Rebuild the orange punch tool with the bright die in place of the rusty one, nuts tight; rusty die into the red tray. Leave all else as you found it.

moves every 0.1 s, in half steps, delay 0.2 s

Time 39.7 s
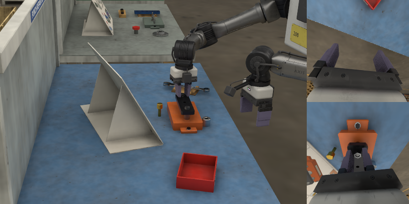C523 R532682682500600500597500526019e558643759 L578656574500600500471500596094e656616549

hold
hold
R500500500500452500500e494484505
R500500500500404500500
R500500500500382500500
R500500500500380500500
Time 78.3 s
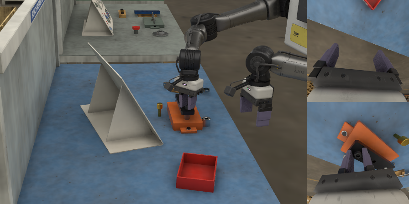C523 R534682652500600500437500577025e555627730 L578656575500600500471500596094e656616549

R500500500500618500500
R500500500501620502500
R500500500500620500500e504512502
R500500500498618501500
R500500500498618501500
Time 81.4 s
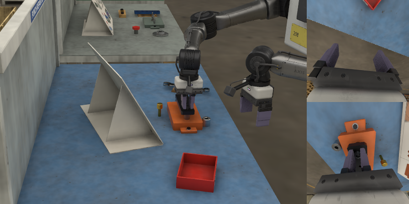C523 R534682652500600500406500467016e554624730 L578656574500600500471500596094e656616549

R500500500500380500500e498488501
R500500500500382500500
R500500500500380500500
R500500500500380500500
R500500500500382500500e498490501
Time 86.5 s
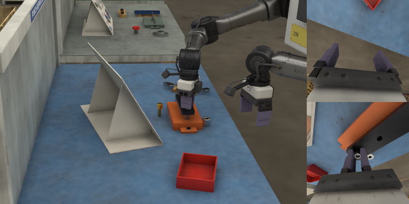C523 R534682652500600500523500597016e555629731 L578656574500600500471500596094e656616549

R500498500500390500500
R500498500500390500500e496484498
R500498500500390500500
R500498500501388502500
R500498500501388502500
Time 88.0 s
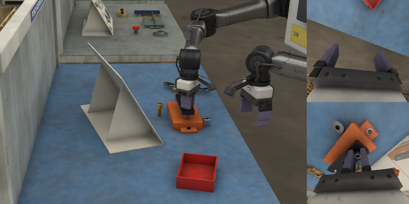C523 R534682652500600500468500405016e553621730 L578656575500600500471500596094e656616549

R500496500500398500500
R500494500500434500500
R500492500
hold
hold
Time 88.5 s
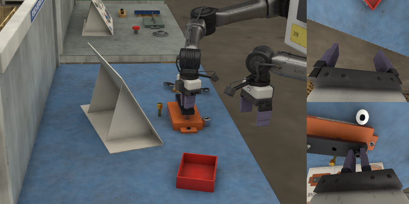C523 R535681652500600500546500411016e553620730 L578656574500600500471500596094e656616549

R498500501
hold
R500496500500502500500
R500478497500512500500
R501458492500530500500
R502460483500560500500e500476487
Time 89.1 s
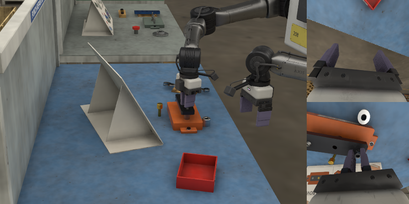C523 R534680652500600500545500411016e553619730 L578656575500600500471500596094e656616549

R502474475500588500500e504484476
R503488472500602500500e507494474
R504496471500604500500
R504500473500604500500
R504504473500604500500
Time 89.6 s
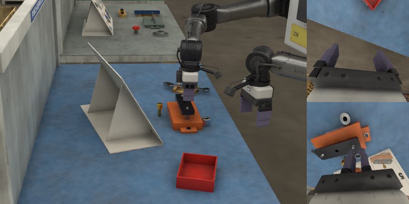C523 R535672647500600500486500401016e553615726 L578656574500600500471500596094e656616549

R503504472500604500500e511504470
R503504472501604502500e512502464
R503504472501604502500e513504469
R503506472498604501500e513508471
R504504473498604501500e513506471
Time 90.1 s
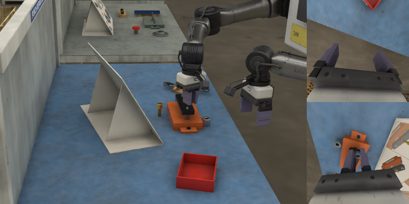C523 R536673639500600501407500463016e557617716 L578656574500600500471500596094e656616549

R504504473500606500500e516508472
R503504472500606500500e517506470
R503506472498604501500e516506469
R503510472498604501500e517506468
R503516472500604500500
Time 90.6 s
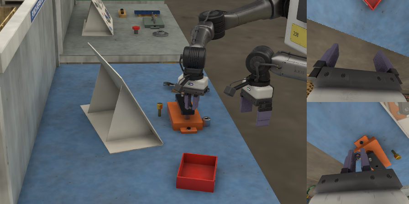C523 R537674632500600500417500555016e561619708 L578656574500600500471500596094e656616549

R504534473500600500500
R504554476500588500500
R503574487498554501500
R502584496498520501500
R498578501
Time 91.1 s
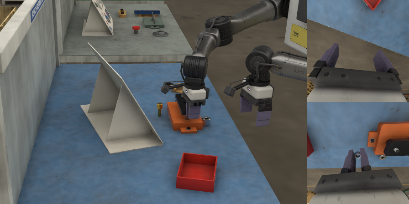C523 R537683625500600500488500599016e568626699 L578656574500600500471500596094e656616549

R500562500
R500540497
R500524500
R498510501
R498504501
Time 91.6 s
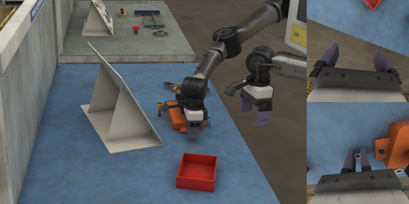C523 R537700625500600500492500600016e574633695 L578656574500600500471500596094e656616549

hold
hold
R500500500500500500516
hold
hold
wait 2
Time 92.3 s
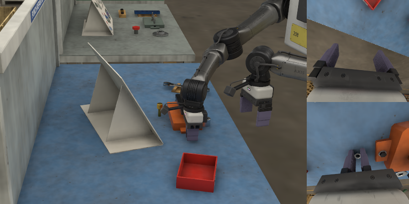C523 R537701625500600500492500600019e575633694 L578656574500600500471500596094e656616549

hold
R500488500500500500536
R500466500
R498440501e468466518
R500416500
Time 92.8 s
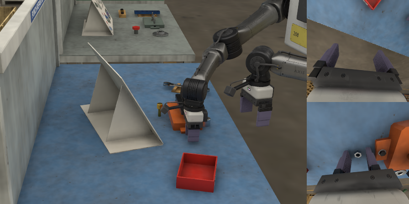C523 R537697625500600500492500600050e573632696 L578656574500600500471500596094e656616549

R497408513502486499500
R495414535502462499500
R494436562500436500500
R492466582500416500500e447478596
R491486593502404499500e453484598
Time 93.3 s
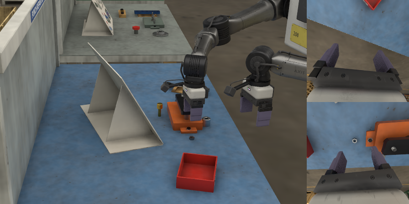C523 R537676631499600500467500594068e561622709 L578656574500600500471500596094e656616549

R491492596502400499500e462488601
R491492596500400497500e469490601
R489492594500400497500e476488597
R491508587502406499500
R493538576502420499500
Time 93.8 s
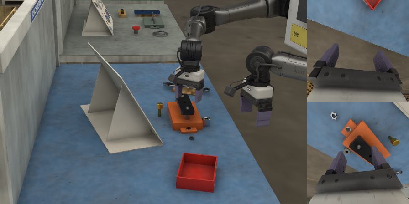C523 R534673656500600499406500533068e552618735 L578656575500600500471500596094e656616548

R496558552502444499500
R498564523
R500548503500494500460
R499524498500500500460
R498504501500500500460
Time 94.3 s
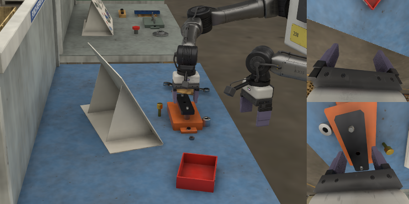C523 R533685667500600500400500492068e551624745 L578656574500600500471500596094e656616549

hold
R500500500500500500460
R502500499500500500460
R502500499500500500490
R502500499500500500490
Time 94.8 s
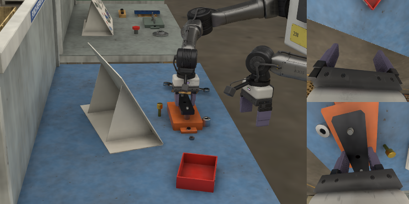C523 R533686667500600500400500491050e552624745 L578656575500600500471500596094e656616549

R502500499500500500490
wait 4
R502470499
R501442502e493466511
R500424518e490454526
R500426544e492460550
R500452575e497474578
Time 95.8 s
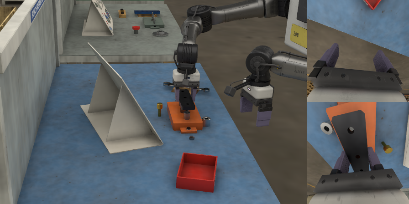C523 R533677669500600500400500491050e550619748 L578656574500600500471500596094e656616549

R499480597e503488596
R501496605e510494600
R501494605e516490601
R498494605e520486597
R498494605 L495500504500500500460
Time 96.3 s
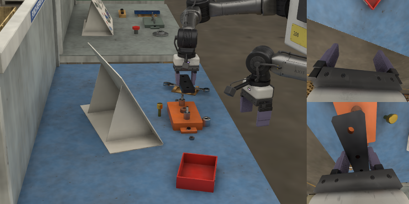C523 R535672693500600500400500491050e552616772 L579656574500600500471500596094e656616548

R500494607 L486502524500502500460
R501494605 L475508549500504500460e462504510
R500494604 L461514576500504500460
R500496598 L453514593500506500467
R501496577 L449516602500506500500
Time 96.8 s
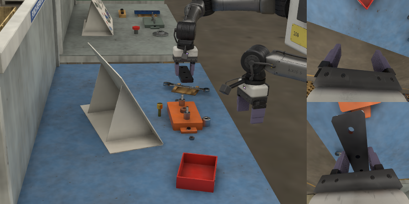C523 R535672720500600500400500491050e561613797 L574658584500600500473500596074e648617551

R499494552 L449516602500506500500
R499494524 L449516602500506500500
L449516602500508500500e417514553
L449516602500508500500e419514559
L448514600501506502500e421510562
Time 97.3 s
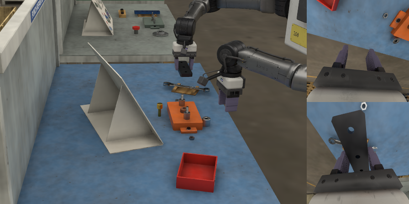C523 R536673733500600500400500491050e567613806 L561662611501600500479500598050e626623563

L449516602501506502500
L449514602501506502500
L449516604500508500500
L447516603500508500500
L449516602500506503500
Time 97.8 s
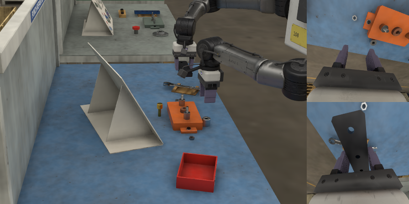C523 R536673732500600500400500491050e567613806 L547666638501600500485500599050e606626582

L449516602500506503500
R498494501 L452524596500506500500
L456532588500506500500e463508590
L472542557e480510561
L486542524
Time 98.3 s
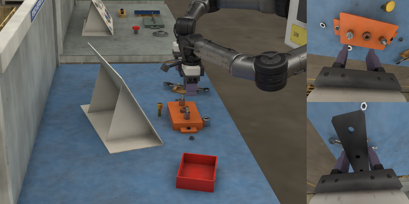C523 R535673733500600500400500491050e567613806 L535672664501600500491500600050e592629607

L497530503
hold
hold
hold
hold
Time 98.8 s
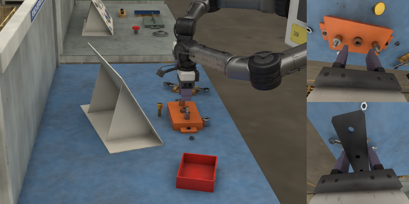C523 R535673733500600500400500491050e567613806 L533679667500600500491500600050e592631611

L499500498
hold
L496500498
hold
hold
hold
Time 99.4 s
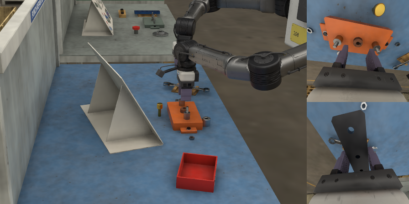C523 R535673733500600500400500491050e567613806 L533679667500600500491500600050e592631610

L498516501500500500496
L501534502
L501548502
L501548502
L498544501
L498534501
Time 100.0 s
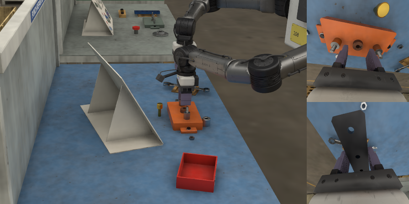C523 R536673733500600500400500491050e567613806 L533686667500600500491500600046e593635612

L498518501
hold
hold
L498498501501500502460
L498500501501500502460
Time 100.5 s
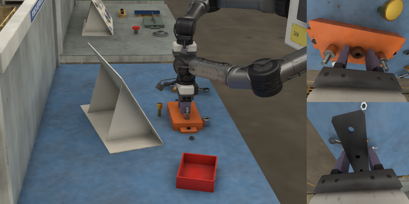C523 R535673733500600500400500491050e567613806 L533692667500600500491500600046e593637613

L500500500500500500460
hold
hold
L497500500500500500464
hold
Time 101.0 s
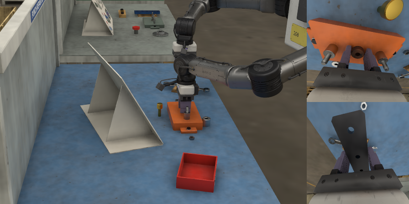C523 R535673733500600500400500491050e567613806 L533692667500600500491500600032e593638613

hold
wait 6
L498480501
L498458501
L497432500e490464488
L498418494e490458482
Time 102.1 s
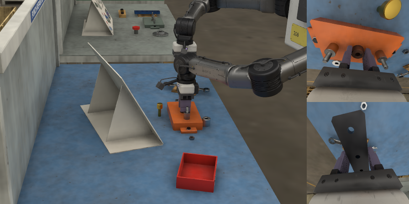C523 R536673733500600500400500491050e567613806 L533688667500600500491500600032e593636612

L499416470e498458466
L503432441e508466450
L504462411e522478433
L505490392e533492426
L504504385e540498426
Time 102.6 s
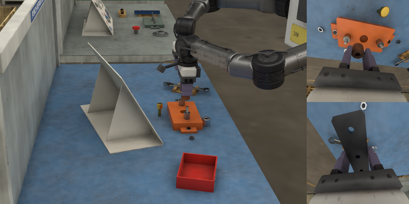C523 R535673733500600500400500491050e567613806 L534671656500600500491500600032e594627601

L505506387e541496430
L505504387
L504504385
L504504385
L504506385
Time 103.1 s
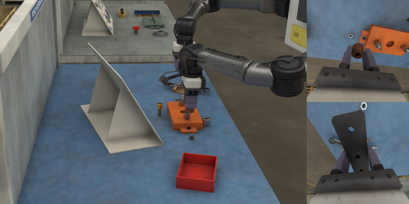C523 R536673733500600500400500491050e567613806 L535672626500600500491500600032e605626583

L504504385
L504504385e537488460
L505504387e535486464
L505504387
L505504387
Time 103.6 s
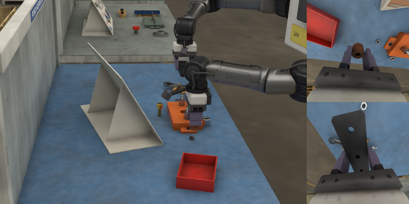C523 R536673733500600500400500491050e567613806 L537674595500600500491500600032e615624572

L505506387
L504514391
L502524402
L502534436
L500540472
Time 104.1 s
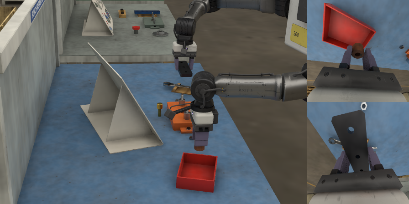C523 R536673732500600500400500491050e567613806 L539677566500600500491500600032e620624567

L499528496
hold
L496498501
L497498500
hold
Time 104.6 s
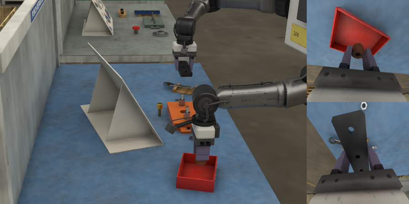C523 R535673733500600500400500491050e567613806 L539683562500600500491500600032e619626568

hold
hold
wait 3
L497498503
hold
hold
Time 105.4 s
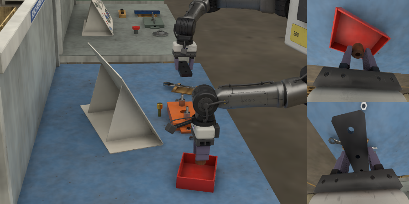C523 R536673733500600500400500491050e567613806 L539683562500600500491500600032e619627568

hold
L487524497
L476550493
L480558498
L490548500500500500511
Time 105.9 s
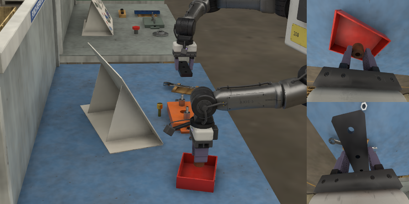C523 R536673732500600500400500491050e567613806 L536688562500600500491500600032e616629572

L499528498
hold
hold
hold
hold
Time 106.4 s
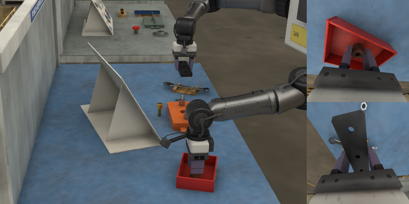C523 R535673733500600500400500491050e567613806 L535695562500600500491500600040e614632575

hold
hold
L498478501e504482489
L499454506
L503436526
L510438556
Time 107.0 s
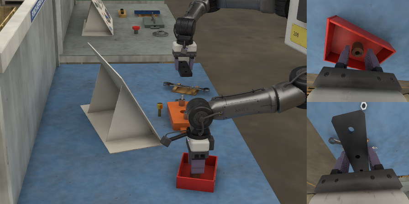C523 R536673733500600500400500491050e567613806 L535690562500600500491500600043e615629573

L516460588
L521486607500500500512
L523500616
L521502617e497508505
L521502617
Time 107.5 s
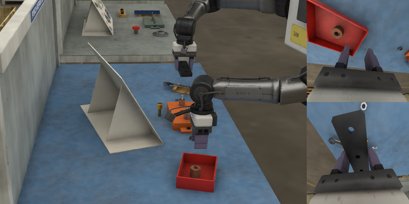C523 R535673733500600500400500491050e567613806 L540681585500600499491500600045e620628568

L520500616
L523502616
L523502616
L522500614
L520500616e468510537
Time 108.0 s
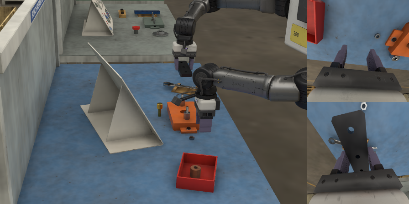C523 R536673733500600500400500491050e567613806 L546682615500600500491500600055e616631573

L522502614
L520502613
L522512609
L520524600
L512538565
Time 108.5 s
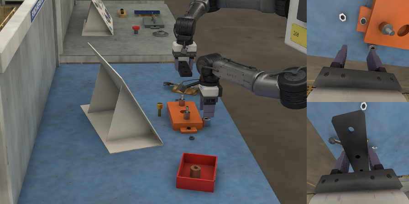C523 R535673733500600500400500491050e567613806 L552682642500600500491500600055e609634582

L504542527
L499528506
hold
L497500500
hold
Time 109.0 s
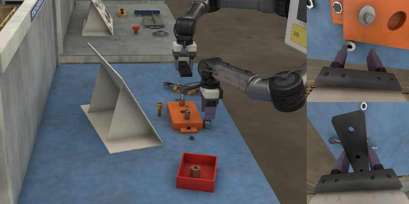C523 R536673732500600500400500491050e567613806 L554690654500600500491500600055e606641591

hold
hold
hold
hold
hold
